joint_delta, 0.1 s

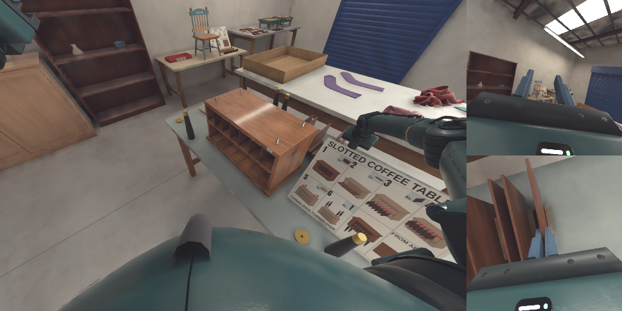R joints 77 54 -116 37 95 -45 51, 527 -662 126, 21 -36 -91, -87 -50 0, 5. L joints 72 68 -53 129 -12 -50 86, 521 260 667, 89 -9 46, -10 -100 0, 42. Torso joints 382. Base. Head -11 47. Camera 108 -15 649, 67 -12 -73, -18 -98 0

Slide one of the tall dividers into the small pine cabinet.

R573537465567481474520495 L501500500500502500499500 B500500500
